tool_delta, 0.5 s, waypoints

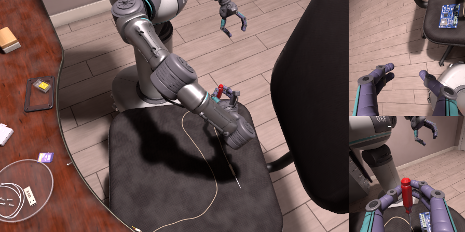R 135 698 529, -16 21 97, 98 14 13, 9, tips 0 -11 96, 8 9 97, -8 10 96. L 201 677 758, 44 82 -37, -89 36 -26, 35, tips 0 23 96, 8 -23 97, -8 -23 97. Camera 1344, 0 85 53, 100 0 0

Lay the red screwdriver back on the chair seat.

R459473479514432502491t500513494i500489496m500491496 L469484488486487501499t500500500i500501500m500501500
